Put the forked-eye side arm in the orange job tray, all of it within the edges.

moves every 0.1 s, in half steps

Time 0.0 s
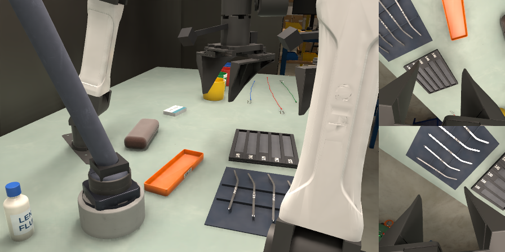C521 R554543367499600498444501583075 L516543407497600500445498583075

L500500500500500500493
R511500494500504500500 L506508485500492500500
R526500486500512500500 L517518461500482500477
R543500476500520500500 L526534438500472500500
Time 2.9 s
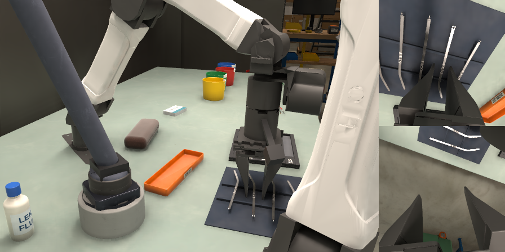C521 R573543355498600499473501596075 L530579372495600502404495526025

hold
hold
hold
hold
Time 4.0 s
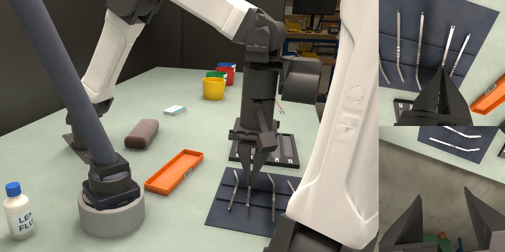C521 R573543355498600499473501596075 L527573374495600502404495528003

L420458547500514500500
L412474552500514500500
L411490557502512500500
L417500554502512500500
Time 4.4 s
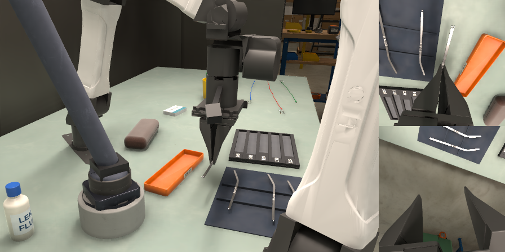C521 R573543355498600499473501596075 L510567384496600503407495537003

L428508546500512500500
L437516541500514500500
L454522531500512500500
L467524523500510500500
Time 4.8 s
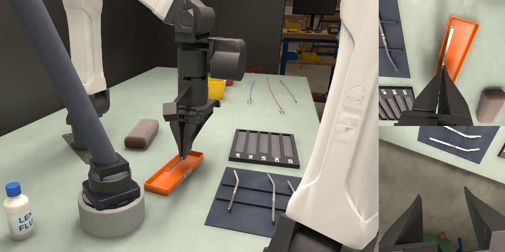C521 R573543355498600499473501596075 L498570392496600503411495545003

L484516512
hold
L498502502
L498500502
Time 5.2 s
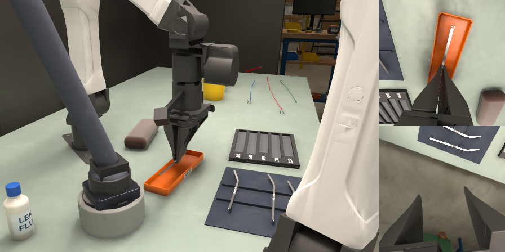C521 R573543355498600499473501596075 L496572393496600503412495547003

L498502502
L503510506
L505518507
L505524505498500500500
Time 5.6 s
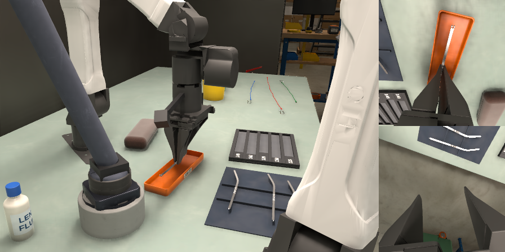C521 R573543355498600499473501596075 L496574394496600503412495547003

L500526502
L498524502
L498518502
L498512500
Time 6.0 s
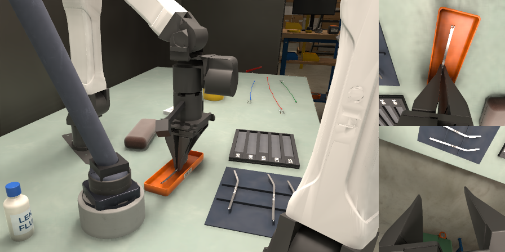C521 R573543355498600499473501596075 L496578394496600502412495547003

hold
hold
hold
L500502500500500500512
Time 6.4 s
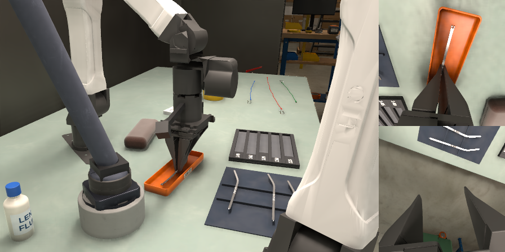C521 R573543355498600499473501596075 L496578394496600502412496547005

hold
L498502502
hold
L498490500
L496472501
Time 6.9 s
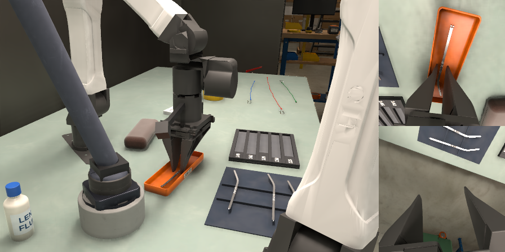C521 R573543355498600499473501596075 L496578394496600502412495547015

L492450503500500500506
L485434510
L476432513498500498516
L470438518
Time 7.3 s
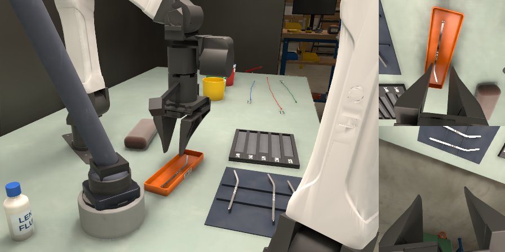C521 R573543355498600499473501596075 L493567396496600502412495547037

L467450521500500500508
L469460520
L474472516
hold
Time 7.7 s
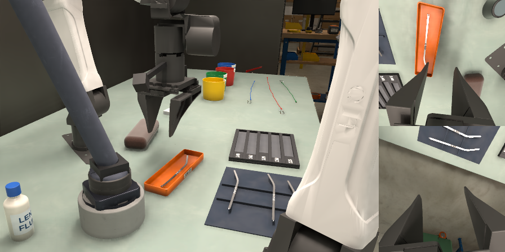C521 R573543355498600499473501596075 L487560400496600502412495547045

hold
hold
hold
hold
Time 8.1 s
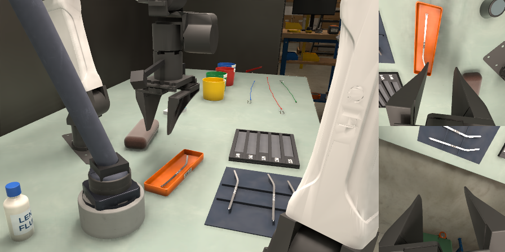C521 R573543355498600499473501596075 L486559400496600502412495547045

hold
hold
hold
hold
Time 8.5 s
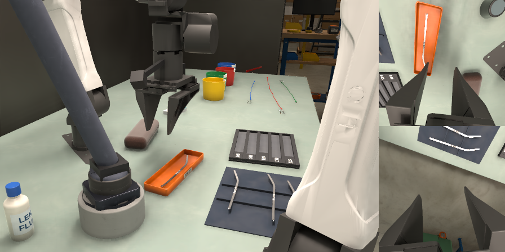C521 R573543355498600499473501596075 L486559400496600502412495547045

done
